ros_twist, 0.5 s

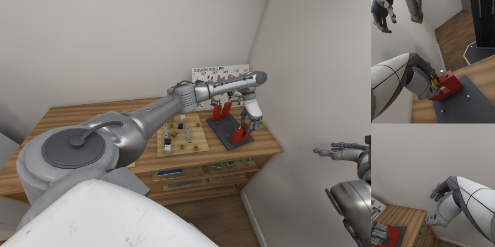R 587 -187 307, 50 50 -70, 70 -71 -1, 50, tips 13 18 134, 25 84 135, 6 84 136, -11 84 132. L 695 73 150, 2 -1 -100, 54 84 0, 24, tips 15 -31 134, 24 -71 135, 6 -71 135, -11 -68 131. Base. Head 36 47. Camera 121 46 689, 55 40 -73, 59 -81 0

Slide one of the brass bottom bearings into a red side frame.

right_twist: {linear: {x: 0.000, y: 0.000, z: 0.000}, angular: {x: 0.00, y: 0.00, z: 0.00}}
right_gripper: {position: 0.050}
right_thumb: {thumb_x: 0.000, thumb_y: 0.000, thumb_z: 0.000}
right_index: {index_x: 0.000, index_y: 0.000, index_z: 0.000}
right_middle: {middle_x: 0.000, middle_y: 0.000, middle_z: 0.000}
right_ring: {ring_x: 0.000, ring_y: 0.000, ring_z: 0.000}
left_twist: {linear: {x: -0.002, y: 0.000, z: -0.102}, angular: {x: 0.01, y: -0.01, z: -0.02}}
left_gripper: {position: 0.009}
left_thumb: {thumb_x: -0.002, thumb_y: 0.000, thumb_z: 0.000}
left_index: {index_x: 0.000, index_y: 0.000, index_z: 0.000}
left_middle: {middle_x: 0.000, middle_y: 0.000, middle_z: 0.000}
left_ring: {ring_x: 0.000, ring_y: 0.000, ring_z: 0.000}
cmd_vel: {linear: {x: 0.000, y: 0.000}, angular: {z: 0.000}}
head: {pan: 0.00, tilt: 0.00}
